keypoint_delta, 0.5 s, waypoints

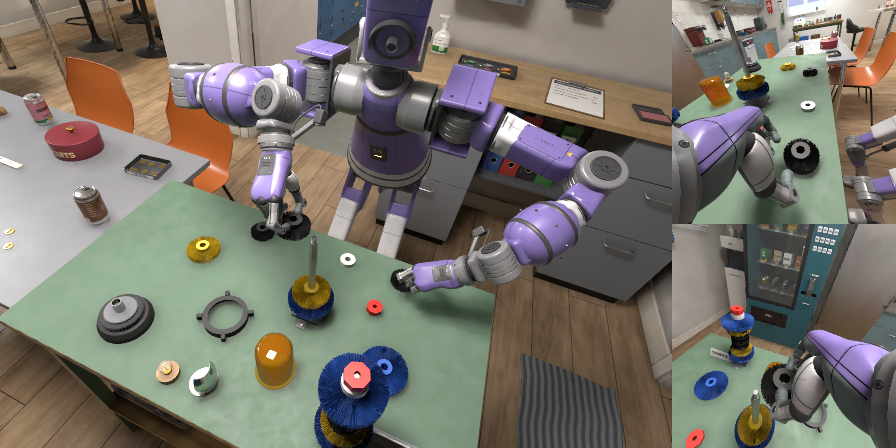R -44 487 489, 35 92 -15, -41 1 -91, 17, tips 17 24 107, 17 68 108, 6 45 62, -10 43 56. L 258 725 554, -5 92 40, 99 0 13, 29, tips 16 -16 107, 16 -78 108, 6 -43 74, -10 -40 66. Base. Camera 776, 5 70 71, 100 -8 0

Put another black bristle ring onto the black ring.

R539511495496500489510500516t500508497i502490496m500500500r500500500 L500500500504500501495500500t500501500i500501500m500499499r500500500 B500500500
